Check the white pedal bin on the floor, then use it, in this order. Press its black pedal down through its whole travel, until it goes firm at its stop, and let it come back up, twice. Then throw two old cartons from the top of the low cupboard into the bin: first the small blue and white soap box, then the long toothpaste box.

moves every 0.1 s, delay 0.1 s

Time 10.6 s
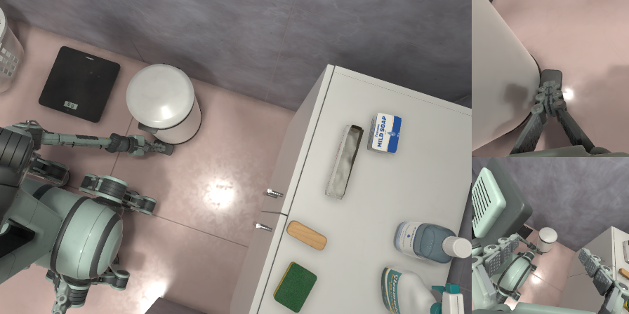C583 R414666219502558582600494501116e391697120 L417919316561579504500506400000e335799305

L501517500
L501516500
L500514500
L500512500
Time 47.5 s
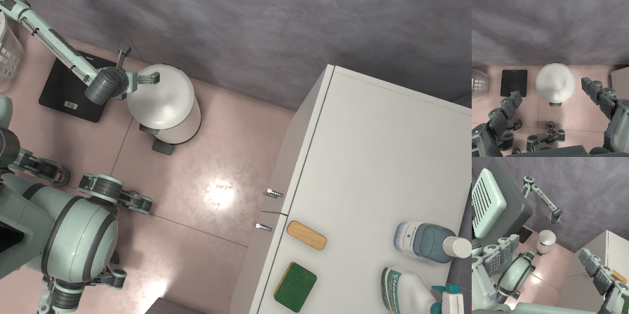C583 R414651219502558581600494501116e391682121 L428761344505589545599500489116e360700371

done
